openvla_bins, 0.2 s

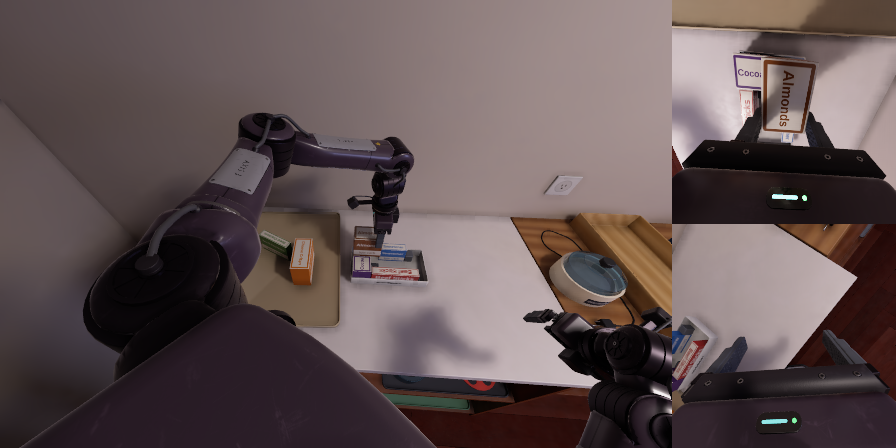R 455 242 507, 23 33 91, 61 68 -40, 110. L 132 38 776, 0 68 73, 6 -73 68, 57. Base. Head 47 47. Camera 736, 0 -68 -74

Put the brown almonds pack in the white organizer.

128 128 128 128 128 128 255 128 131 131 128 128 128 117 128 128 128 128 128
